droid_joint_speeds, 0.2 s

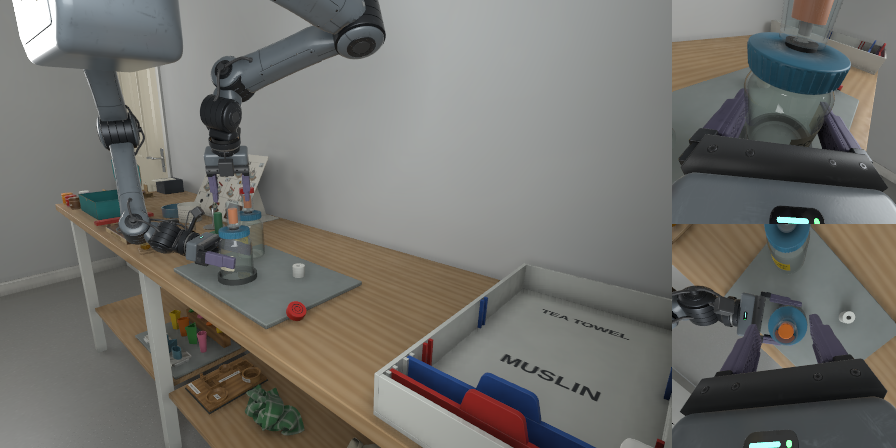R joints 79 6 -116 123 -59 -43 -35, 255 54 232, 22 30 -93, 81 -58 0, 64. L joints 20 34 -116 77 55 18 -136, 257 45 73, 54 -83 -17, -84 -54 0, 86. Torso joints 749. Camera -228 -781 416, 69 67 -27, 70 -71 0

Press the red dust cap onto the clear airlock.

[0.01, 0.01, 0.01, 0.01, -0.01, 0.01, 0.01, 0.32, 0.00, 0.00, 0.00, 0.00, 0.00, 0.00, 0.00, 0.26, 0.000]
